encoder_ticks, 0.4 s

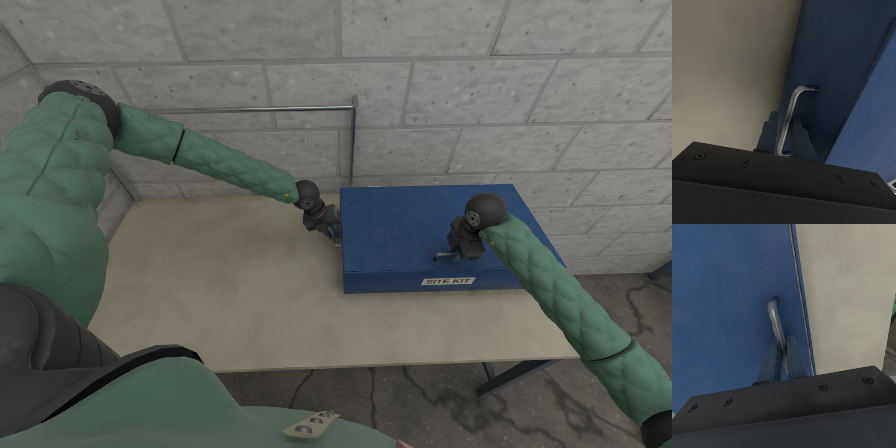R joints 33 32 -47 109 -136 101 119, 702 -134 168, 8 4 -100, -92 -37 -9, 10. L joints 84 51 -124 104 -100 31 77, 711 248 91, 15 -35 -92, 34 -86 39, 17. Torso joints 922. Base. Head 20 49. Camera 142 26 858, 61 23 -76, 34 -94 0
2427,2416,1513,3286,504,3195,3408,10,3008,2626,632,3227,910,2399,2920,17,922,0,0,2048,2277,2603

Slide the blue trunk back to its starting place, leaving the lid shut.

2444,2421,1501,3286,522,3198,3415,0,3039,2644,625,3249,937,2418,2907,35,923,0,0,2048,2276,2603
